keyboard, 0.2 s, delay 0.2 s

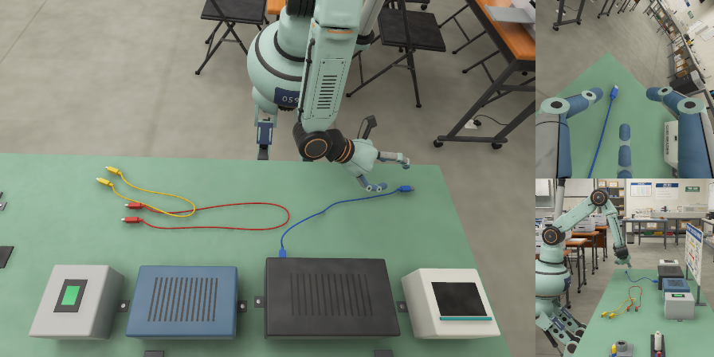R 348 611 416, 89 46 1, 12 -22 -97, 70, tips 0 -43 146, 37 21 146, -37 21 147. Base. Camera 713, 5 85 53, 100 -6 0

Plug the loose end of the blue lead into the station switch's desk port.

> d12 f18 w4 k4 q6 j4
